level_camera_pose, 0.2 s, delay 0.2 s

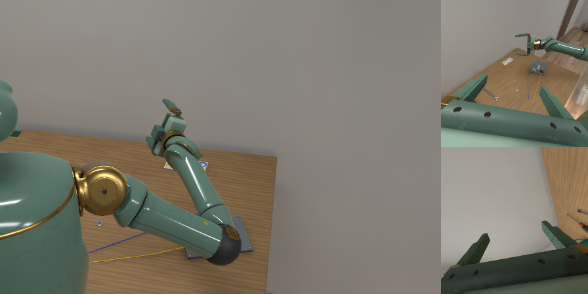R -124 997 1606, -36 10 93, -37 90 -24, 110. L -463 844 1362, 67 50 55, 48 28 -83, 110. Base. Camera 1306, 3 56 83, 100 -5 0
R469749652464510593463590476110 L384711591567550555548528417110 B500500500

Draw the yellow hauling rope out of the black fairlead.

R477780645479553582487582444110 L384711590
